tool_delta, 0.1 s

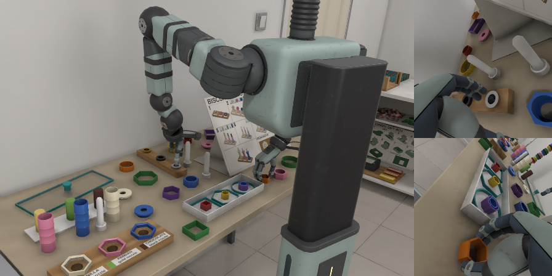R 243 662 1288, -1 100 -1, -87 -1 -49, 30, tips 13 17 104, 20 60 106, 5 60 105, -9 34 51. L -69 591 1260, 1 100 -1, -4 -1 -100, 66, tips 13 0 105, 20 -79 105, 5 -79 105, -8 -34 55. Base. Camera 681, 2 38 93, 100 -5 0

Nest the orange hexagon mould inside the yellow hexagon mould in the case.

R500500496500500500485t501512497i499493499m500495499r500500498 L500500500500500500499t500500500i500500500m500500500r500500500 B500500500
